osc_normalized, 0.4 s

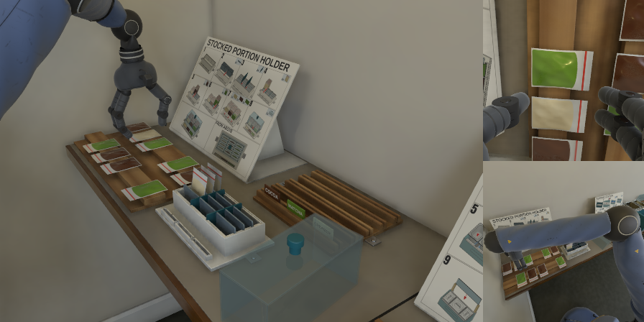R 699 293 66, 6 0 -100, -100 -5 -6, 82, tips 0 -53 177, 15 51 178, -15 51 178. Base. Camera 343 -853 518, 45 78 -44, 86 -50 -1

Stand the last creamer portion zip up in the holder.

[0.000, 0.206, -0.045, -0.011, 0.012, 0.013, -0.08, 0.000, 0.000, 0.000, 0.000, 0.000, 0.000, 0.000, 0.000, 0.000, 0.000, 0.000, -0.001]
